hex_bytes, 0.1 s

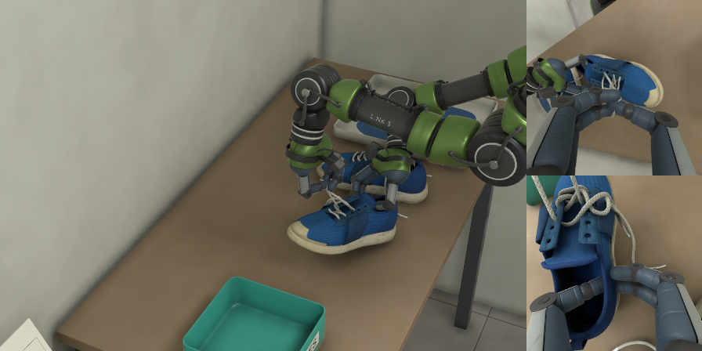R 194 1154 1465, -59 74 -33, -48 2 88, 1, tips 0 -13 125, 12 4 126, -12 6 130. L 115 1022 1363, 35 91 24, -70 42 -58, 0, tips 0 -1 129, 12 -1 131, -12 -1 133. Base. Camera 1213, -1 59 81, 100 1 0

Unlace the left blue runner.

800800800800800800FFF800800800800800800800800800800800800800800800FFF800800800800800800800800800800800800
